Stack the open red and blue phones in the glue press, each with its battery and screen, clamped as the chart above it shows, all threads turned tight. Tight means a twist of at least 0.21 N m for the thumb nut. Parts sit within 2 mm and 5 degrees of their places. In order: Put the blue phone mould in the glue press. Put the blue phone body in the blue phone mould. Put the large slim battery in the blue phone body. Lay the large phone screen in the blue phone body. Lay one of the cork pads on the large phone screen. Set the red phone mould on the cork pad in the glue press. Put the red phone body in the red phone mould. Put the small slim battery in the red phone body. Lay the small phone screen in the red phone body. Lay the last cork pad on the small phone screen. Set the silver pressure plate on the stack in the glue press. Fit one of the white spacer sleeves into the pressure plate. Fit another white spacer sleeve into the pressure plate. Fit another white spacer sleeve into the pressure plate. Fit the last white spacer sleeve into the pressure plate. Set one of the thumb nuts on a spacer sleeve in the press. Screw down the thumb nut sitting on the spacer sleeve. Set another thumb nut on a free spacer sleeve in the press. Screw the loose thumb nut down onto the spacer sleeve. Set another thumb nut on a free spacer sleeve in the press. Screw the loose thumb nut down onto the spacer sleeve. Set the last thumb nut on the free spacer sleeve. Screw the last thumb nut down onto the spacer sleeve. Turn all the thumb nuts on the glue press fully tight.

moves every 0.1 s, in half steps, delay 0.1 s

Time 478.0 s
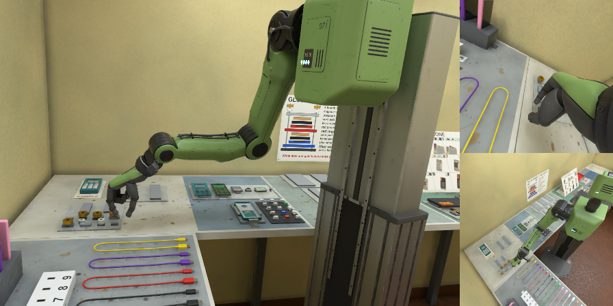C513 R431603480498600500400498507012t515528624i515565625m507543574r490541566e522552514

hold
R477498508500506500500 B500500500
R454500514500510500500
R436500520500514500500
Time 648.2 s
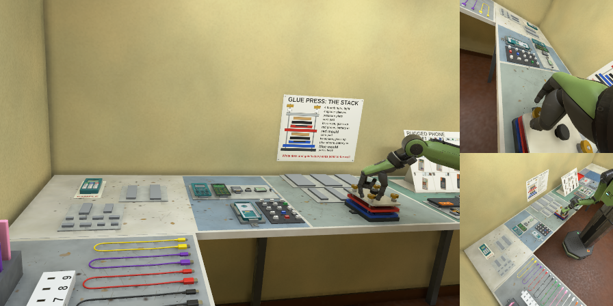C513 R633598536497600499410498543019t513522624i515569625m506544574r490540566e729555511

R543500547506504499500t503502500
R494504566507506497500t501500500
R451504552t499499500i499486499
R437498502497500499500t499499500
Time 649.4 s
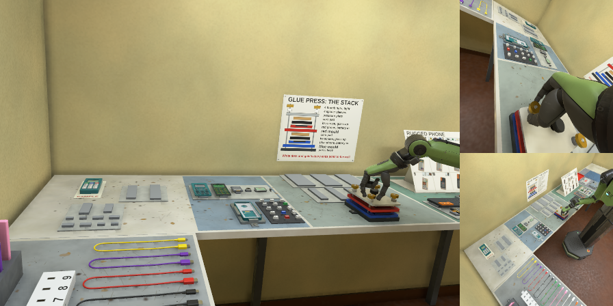C513 R633598541498600500410498544018t516524624i515570625m506544574r490540566e728554515

hold
hold
hold
hold
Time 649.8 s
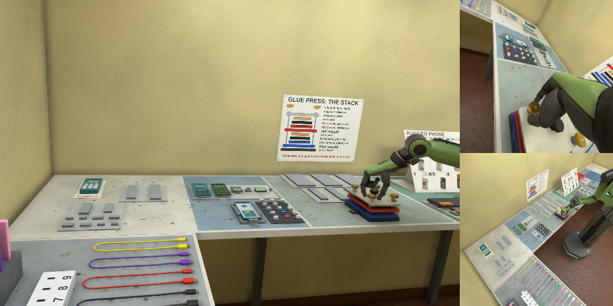C513 R633598541498600501410498544018t515524624i515570626m506544574r490540566e728554515

hold
R501478497t500498500i500503500
R502460499500502500500
R511458504500504500500t500498500
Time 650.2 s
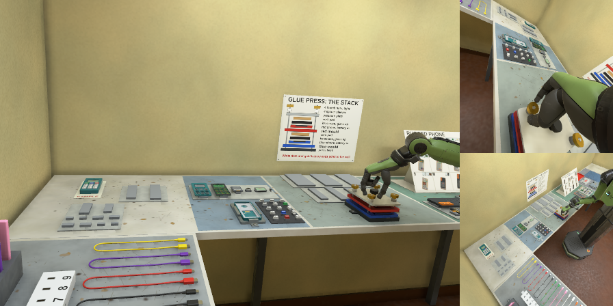C513 R633594541498600501411497545021t515522624i515572626m506544574r490540566e728554516

R523466507500506500500
R543480509500508500500
R560494513500508500500
R567500514500508500500
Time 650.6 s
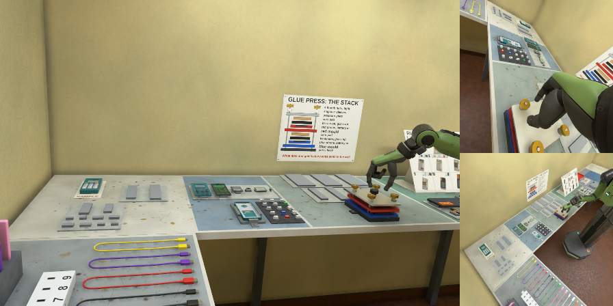C513 R642589543498600501413498549022t515522624i515573626m506544574r490540566e737550522

R564500515
R554500513500502500500
R542502510
R529510507
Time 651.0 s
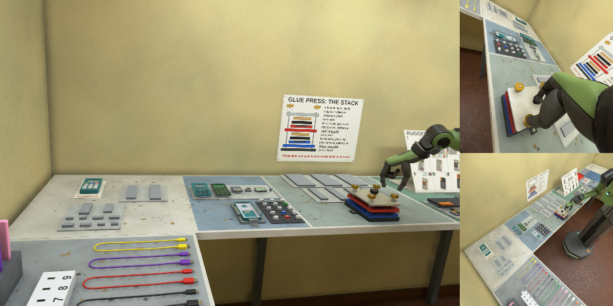C513 R653589545497600501414497551022t515522624i515573626m506544574r490540566e750541531

R520518504500498500500
R510526502500496500500
R503530501
R500528500500498500500
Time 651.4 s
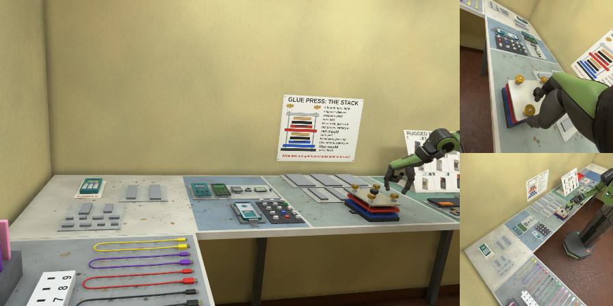C513 R656594546498600501413498550022t515522624i515573626m506544574r490540566e752539531

R500524500
R500514500500498500500
hold
hold
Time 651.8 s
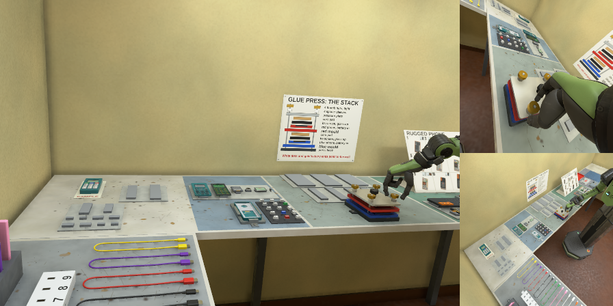C513 R656597546497600501413497549022t515522624i515573626m506544574r490540566e752540530

Rt500501500i500499500
Rt500506499i500494499m500500499r500500499
Rt500502500i500497500m501500500
Rt500506499i500494499m500500499
Rt500499500i499501500m500500501
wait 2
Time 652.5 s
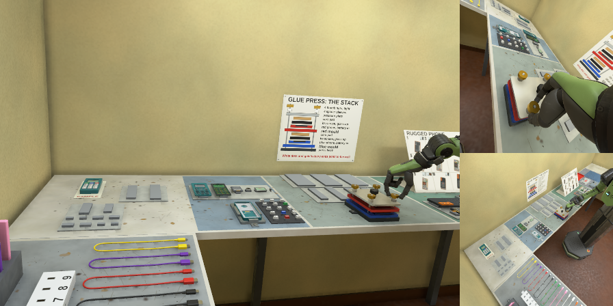C513 R656597546497600501413497549016t515525624i515569625m506544574r490540566e752539530

R526502504i500501500
R542502512497498499500
R503502527503502501500
R448500532508504503500i500497500
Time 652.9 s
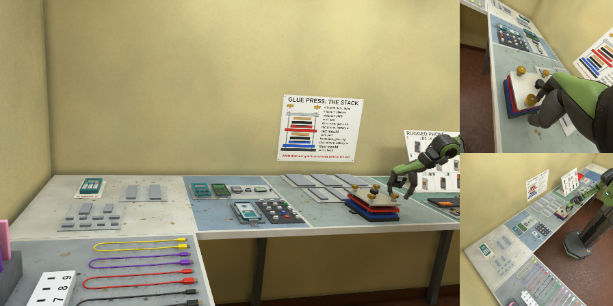C513 R660598549497600501413497549018t515524624i515571625m506544575r490540566e755535535

R430498496504502500500r500500501
R453498453497498497500
R505496438493496499500
R550496449492496501500t514510501
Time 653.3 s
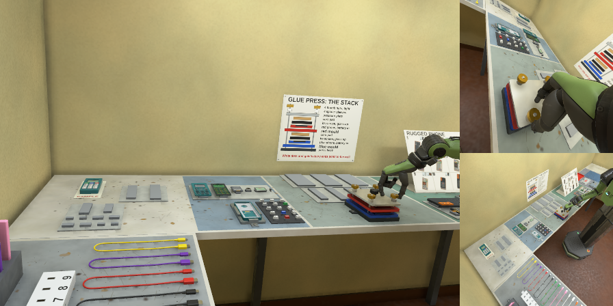C513 R652598543498600501412498548024t511518624i515570626m506544575r490540566e748544524

R565500497496498500500
R545502546500502500500t501502500
R498506564506504499500t499500500
R452502554507506501500i500486498
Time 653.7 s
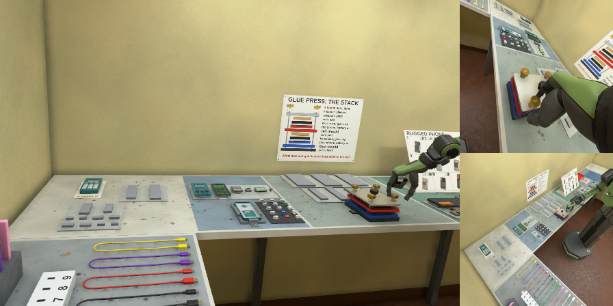C513 R659598548498600501412497548019t516525624i515573626m506544575r490540566e755535535

R433496502t499499500i500495499
R453496453497500499500i500499500
R505496437493496499500i500501500
R548496450493496499500t515509500
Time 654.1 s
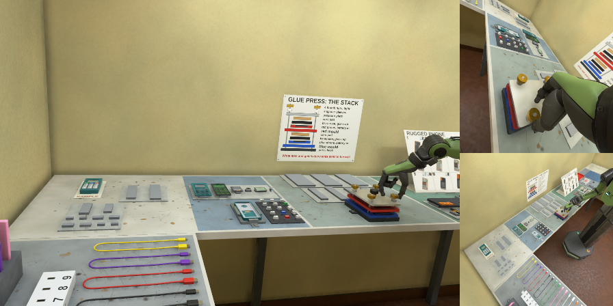C513 R653598543497600500413498548023t510519625i515569625m506544575r490540566e749543524

R564502500497498499500t507507500
R545502546t501502500
R499504566506504499500i499494499
R453504556507508501500t498499500i499486499
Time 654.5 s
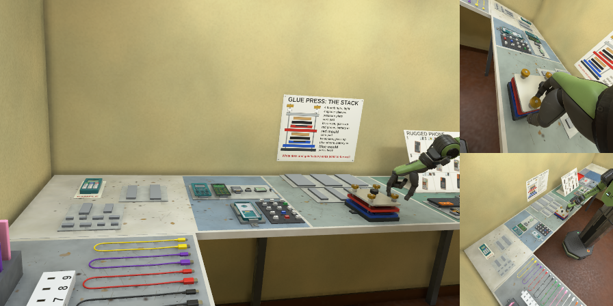C513 R659598548497600501412497548019t516525624i515574626m506544575r490540566e755535535

R434498503503504501500i499494500
R453498453498498496500i499499500
R503496437495496498500t506502500i499501500
R548494450492496501500t516507501
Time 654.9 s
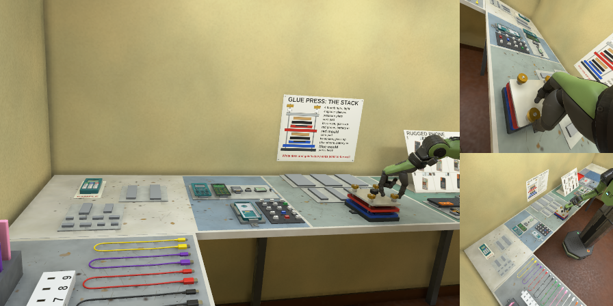C513 R652598543498600501412498548023t509519624i515569625m506544575r490540566e748544524

R565500499496498500500t509506500i500501500
R546502545500502500500t502502500
R498504564506506499500t499500500i499492499
R456502554507506501500i499485499
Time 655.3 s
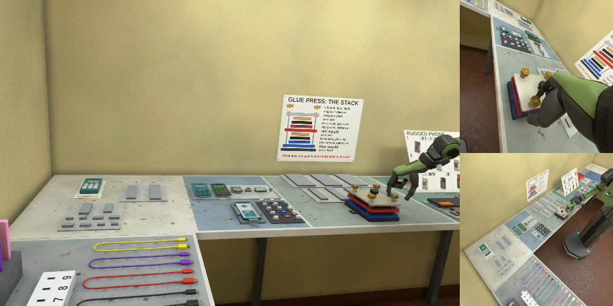C513 R659598548497600501412497548020t516524624i515574626m506544575r490540566e755535535

R461498506i500494499
R493498466497498499500i500499500
R507498466497498499500
R505498487i500502500
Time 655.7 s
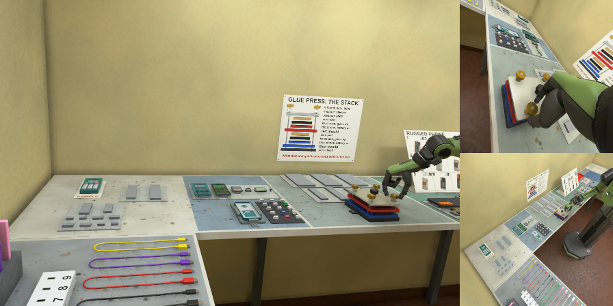C513 R656598546497600501413497549018t515523624i515569625m506544575r490540566e752540530

hold
hold
hold
hold
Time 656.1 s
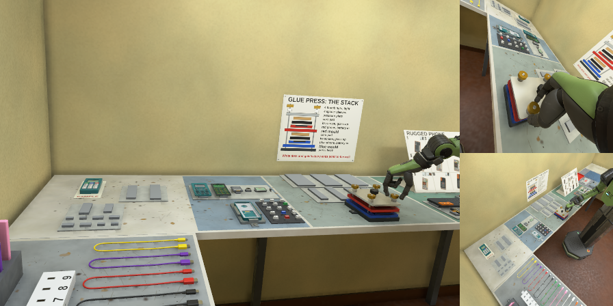C513 R656598546497600501413497549018t515524624i515570625m506544575r490540566e752540529

hold
hold
R501482502500502500500t500498500i500502500
R498462501500504500500
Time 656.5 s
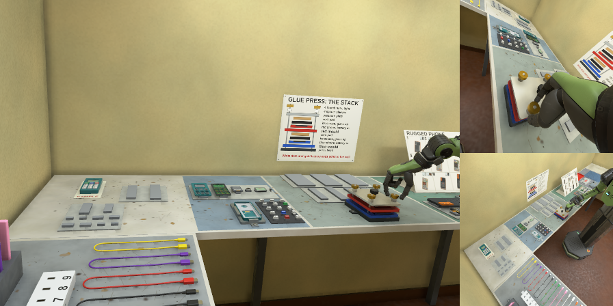C513 R656596546497600501413497549019t515523624i515570625m506544575r490540566e752539530

R489458505500508500500t500498500i500502500
R476466515500512500500
R459482527500514500500
R445494538500518500500
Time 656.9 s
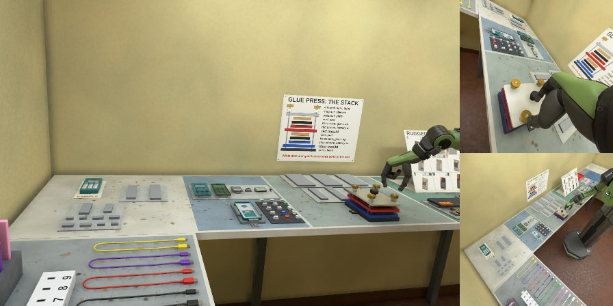C513 R651589549497600501417497556022t515522624i515572625m506544575r490540566e747541534

R432500548500520500500
R425498553500518500500
R430498549500516500500
R438498543500512500500
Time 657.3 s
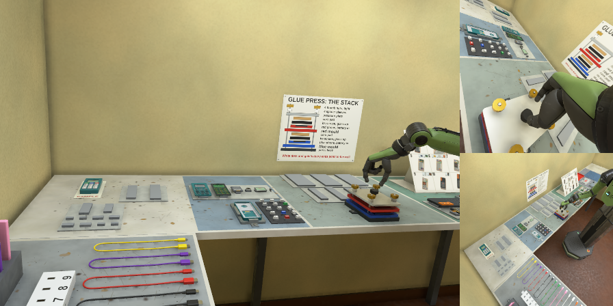C513 R636589559497600501425497566022t515522624i515572625m506544575r490540566e730550535

R452498535500508500500
R465500529500506500500
R475508522
R484518514500500500500
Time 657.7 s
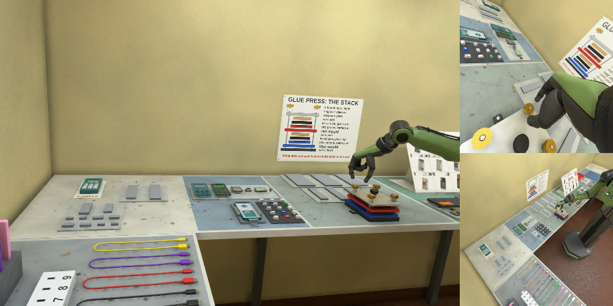C513 R628590565498600501429498570022t515522624i515572625m506544575r490540566e720552537

R492526508500496500500
R499530503500496500500
R500528500500496500500
R500524500500496500500
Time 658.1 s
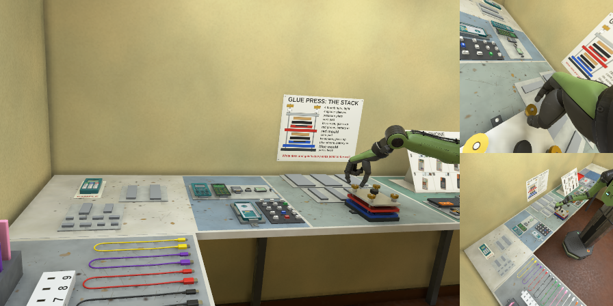C513 R627596566498600501427498568022t515522624i515572625m506544575r490540566e719552535

R500514500
hold
hold
R502500499t500502500i500498500
Rt500507499i500495499m500500499r500500499
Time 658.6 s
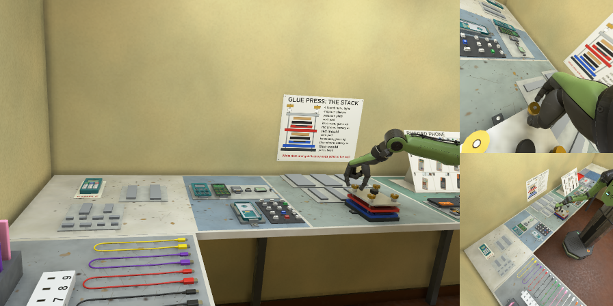C513 R627598566498600501426498567021t515522624i515572625m506544575r490540566e719553535

R500500500t500502500i500498500
Rt500507499i500495499
Rt500498501i499501501
Rt500498500m500500501
Rt500497500
hold
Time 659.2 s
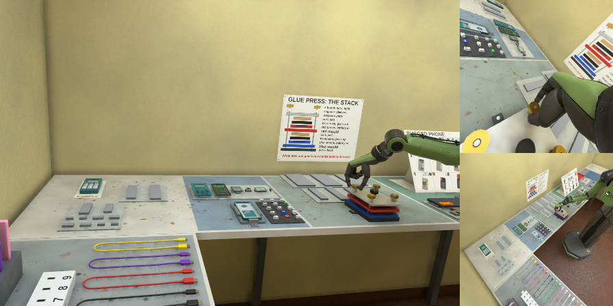C513 R627598566498600501426498567018t515524624i515570626m506543574r490540566e719553535

hold
R527500497
R546500499503500501500
R511498524504502500500
R458498543504502500500i501497499
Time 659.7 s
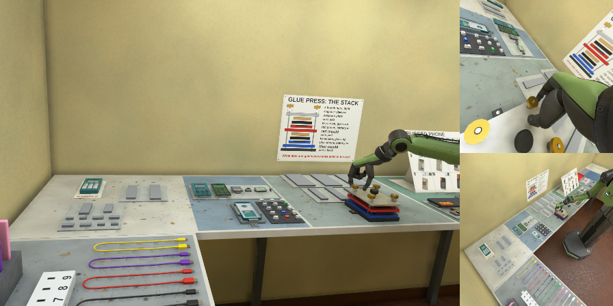C513 R633598566498600502426497567019t515523624i514571626m506543575r490540566e724551537

R432498515500500500500
R442500469493496499500
R493498440490496502500t507506500
R538494439493496503500t515512501
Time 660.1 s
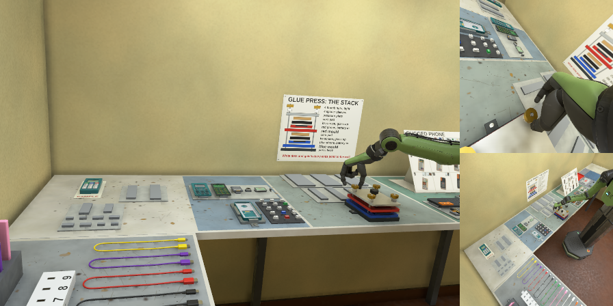C513 R623598566499600500426499567029t504513624i515569625m506543575r490540566e715554533

R562500481500500500500
R551500532506504499500t501502500
R511506565509506496500
R472504569507506497500t498499500i497489499
